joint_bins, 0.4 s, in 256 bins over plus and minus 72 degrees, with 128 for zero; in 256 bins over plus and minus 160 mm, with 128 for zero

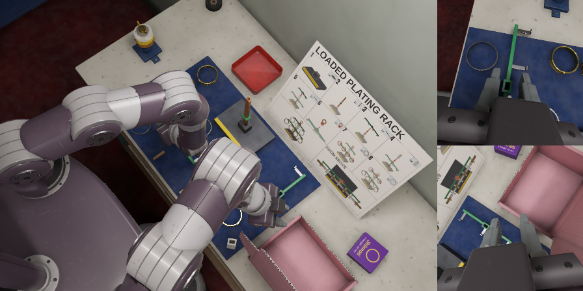R joints -16 39 32 106 68 -30 -4, 442 -185 194, 36 -38 -85, -74 -67 -2, 31. L joints -17 75 19 88 102 -43 3, 390 245 73, 3 68 -73, 100 -3 1, 32. Torso joints 888. Base. Camera 165 -273 1387, 21 26 -94, 78 -62 1

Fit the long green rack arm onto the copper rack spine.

128 128 128 128 128 128 128 85 128 131 127 125 128 128 127 71 128 128 128 128
